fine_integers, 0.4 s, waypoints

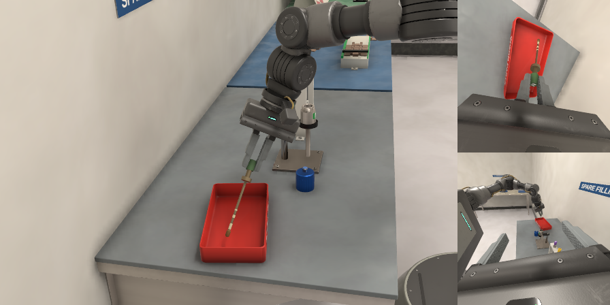R 395 -176 444, 21 97 -15, 96 -16 24, 110. L 628 500 158, 37 22 -90, 91 12 40, 15. Camera 437 1433 662, 22 -87 -45, -97 -22 -6
39534,-17577,44363,-13646,-14217,-14387,11000,62841,50018,15777,18919,22389,6319,1459

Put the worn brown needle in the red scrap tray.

39584,-17568,44349,-13649,-14216,-14383,11000,65886,45694,7197,18902,22373,6330,21
